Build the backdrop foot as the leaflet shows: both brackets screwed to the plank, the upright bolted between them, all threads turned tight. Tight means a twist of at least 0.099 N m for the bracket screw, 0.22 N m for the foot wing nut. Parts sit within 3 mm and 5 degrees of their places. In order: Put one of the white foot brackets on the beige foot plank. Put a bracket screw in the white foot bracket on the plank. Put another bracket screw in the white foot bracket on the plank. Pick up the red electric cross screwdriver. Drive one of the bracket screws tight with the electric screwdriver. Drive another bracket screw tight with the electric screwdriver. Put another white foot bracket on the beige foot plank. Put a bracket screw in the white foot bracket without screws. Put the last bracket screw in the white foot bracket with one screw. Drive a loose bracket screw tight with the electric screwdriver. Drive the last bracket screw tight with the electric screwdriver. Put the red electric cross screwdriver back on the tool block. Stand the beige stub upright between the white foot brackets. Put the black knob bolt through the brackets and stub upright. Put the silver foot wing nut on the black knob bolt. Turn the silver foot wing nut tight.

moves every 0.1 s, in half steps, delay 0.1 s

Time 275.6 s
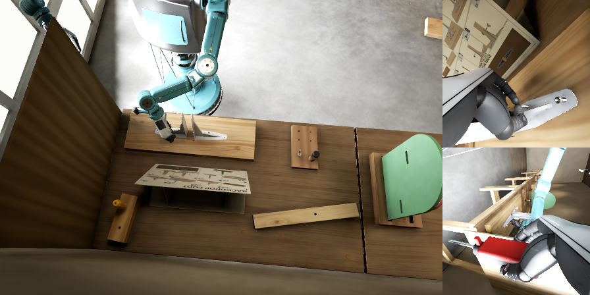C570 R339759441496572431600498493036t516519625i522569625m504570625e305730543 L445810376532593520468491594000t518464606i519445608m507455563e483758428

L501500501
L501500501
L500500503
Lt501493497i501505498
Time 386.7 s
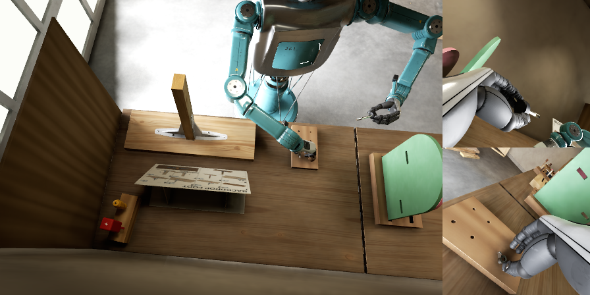C570 R590810354501600500600499493027t515526625i521568625m504568625e513752399 L652760377404500471474542587022t515473624i521435625m504438626e716745471

R501532501
R500524500
Rm500502501
R500506500
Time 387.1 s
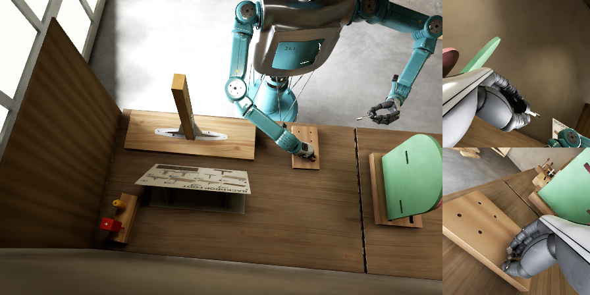C570 R590815354501600500600499493026t515526625i521568625m504566625e514756400 L652760377404500471474542587022t515473624i521435625m504438626e716745471

hold
Rt500500499m500502500
Rt500506500i500495500m500495500
hold
Rt500505500i500495500m500495500
Rt500507499i500495500m500494500
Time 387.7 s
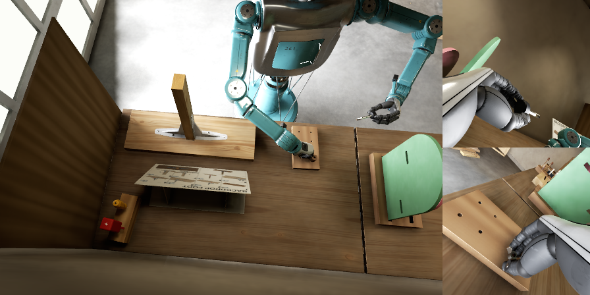C570 R590815354501600500600499493022t515527625i521564625m504563626e514756400 L652760377404500471474542587022t515473624i521435625m504438626e716745471

Rt500508499i500495500m500495500
Ri500495500m500494500
Rt500506500i500494500m500500499
Rt500505500i500500499
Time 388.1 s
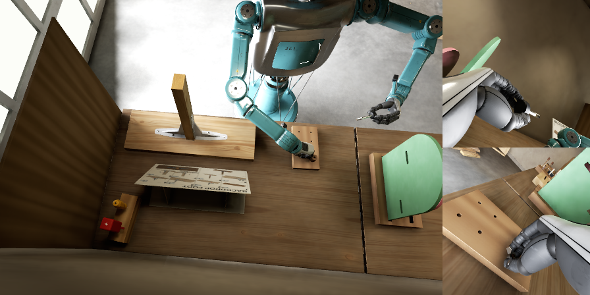C570 R591815354501600500600499493011t515533625i521559626m504559626e514756400 L652760377404500471474542587022t515473624i521435625m504438626e716745471

Rt500502499i500499499m500499499
Rt501507498i499495498m500495499
Rt501513495i499490497m500493498
Rt502517494i499487496m500492497
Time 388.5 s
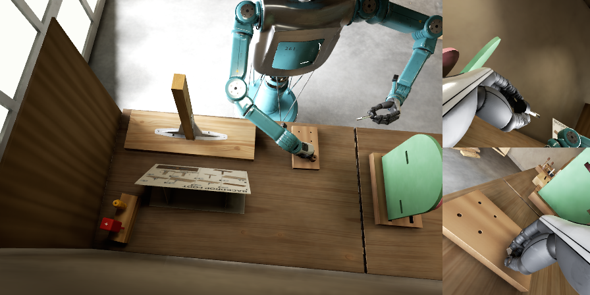C570 R591815354501600500600499493009t515535624i521558625m504559626e514756400 L652760377404500471474542587022t515473624i521435625m504438626e716745471

Ri499489496
hold
Rt501515495m501493497
hold
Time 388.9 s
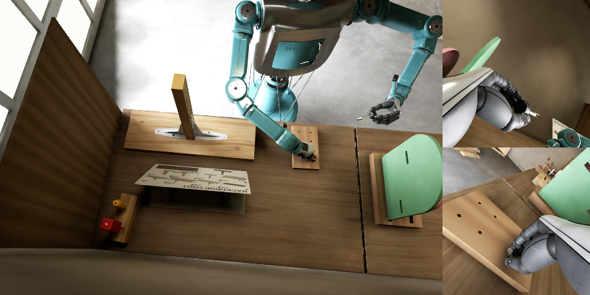C570 R591815354501600500600499493005t515536624i521555625m504558625e514756400 L652760377404500471474542587022t515473624i521435625m504438626e716745471

hold
R499482499500500503500e497482494
R499460501501502501500e489470492
R494444511503506497500
R490444527506510491500t500510497i500495498m500494498
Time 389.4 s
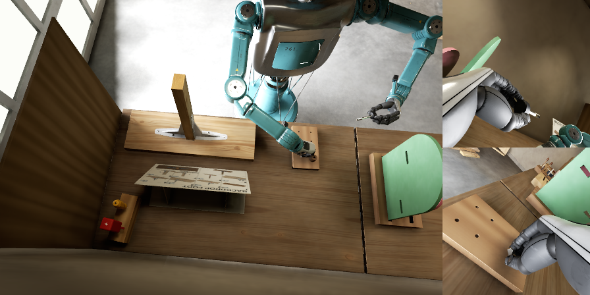C570 R590808355501600501600499491005t515536624i521555625m504558625e511752399 L652760377404500471474542587022t515473624i521435625m504438626e716746471

R485454544507516484500
R482466558511520477500i500494498
R479472567511522474500t500513495m501493497
R479472567511524474500t501515495i499492497
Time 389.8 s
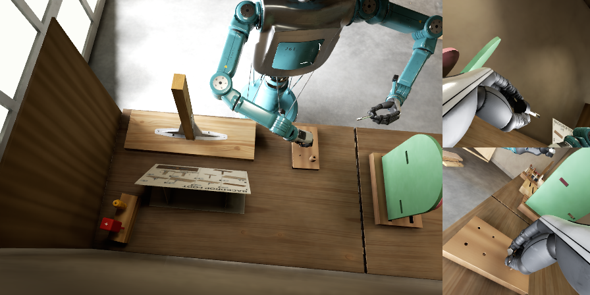C570 R588801365513599505597488479006t515536624i521555625m504558626e499751402 L652760377404500472474542587022t515473624i521435625m504438626e716746471

R478474568513524476500e424500540
R478474568514522474500m500492497e429498543
R479474569513522473500
R481474568511522474500
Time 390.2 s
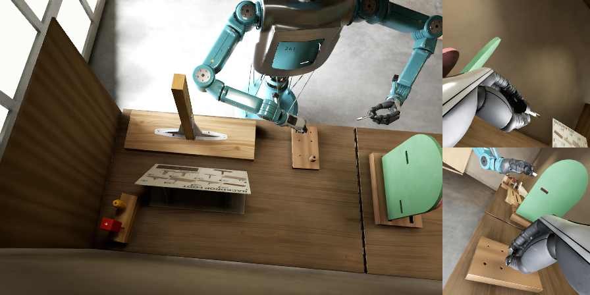C570 R584795380533594509588473461005t515536624i521555625m504558626e482751411 L652760377404500471474542587022t515473624i521435625m504438626e716745471

R481474568513522476500
R480476565513522476500t500512496i500493498m501493497
R483478557510520479500t500514495i500492497m501493496
R487482544508514483500t500515495m501492496
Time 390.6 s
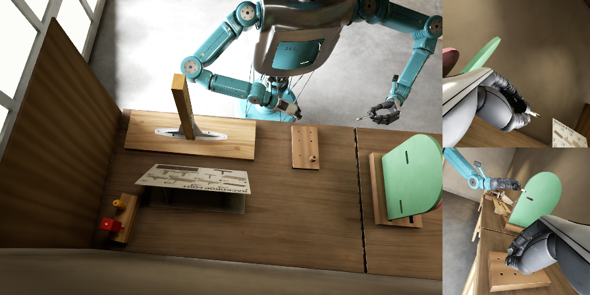C570 R580789394551586509574462445006t515536624i521555625m504558626e470754423 L652760377404500472474542587022t515473624i521435625m504438626e716745471

R494490523506508491500
R499498507503502497500t500512496i499494498m500493497
Rt500510496i499496498m500494497
hold
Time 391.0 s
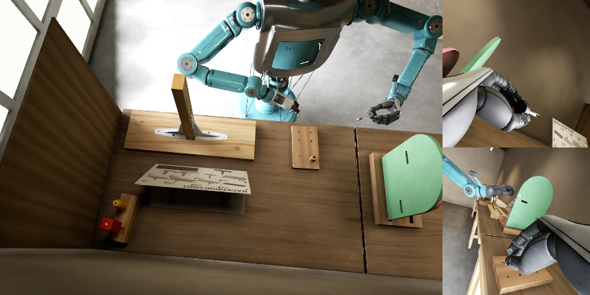C570 R579787398556582509569459440006t515536624i521555625m504558626e466756429 L652760377404500471474542587022t515473624i521435625m504438626e716745471

Rt500510497
hold
R500502500
R500504500
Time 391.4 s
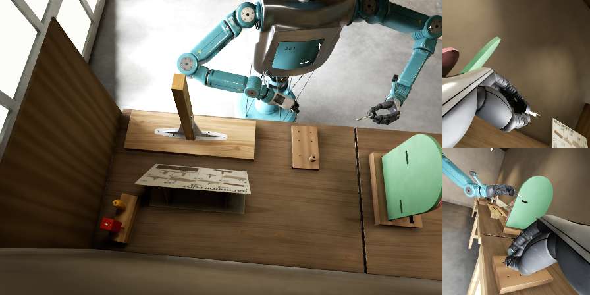C570 R579787398556582509569459440006t515535624i521555624m504558625e466756429 L652760377404500471474542587022t515473624i521435625m504438626e716745471

hold
hold
hold
B500497498
B500490493
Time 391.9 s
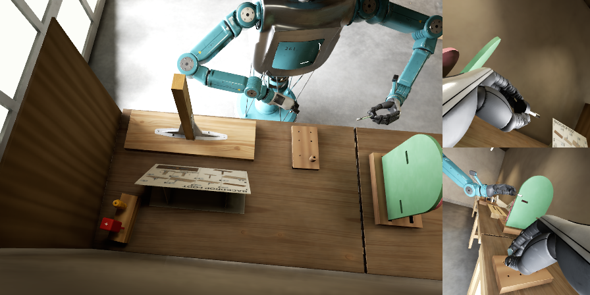C570 R579787398556582509569460440006t515535624i521555624m504558625e465756429 L651760377404500472474542587022t515473624i521435625m504438626e716745471

B501479485
B501468477
R496500499 B501459470
B501451465
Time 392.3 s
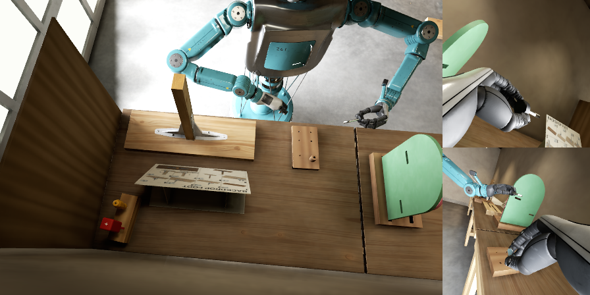C570 R563787397556583506566460436006t515535624i521555624m504558625e455756433 L635760372403500477479542588022t515473624i521435625m504438626e707745464

B501444460
B501439456
B501436454
B501435453
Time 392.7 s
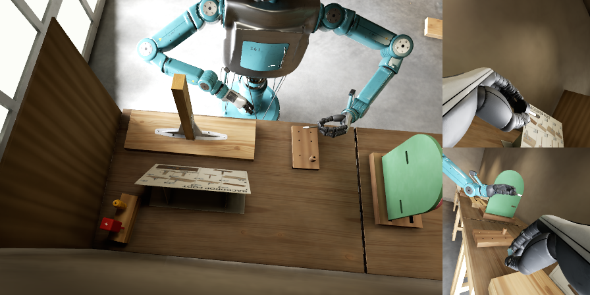C570 R525787398557582499557460429006t515535624i521555624m504558625e424756446 L593760364401500490490542590022t515473624i521435625m504438626e678745447

Rt499510497 B501436454
B501439456
B501443459
B500449463
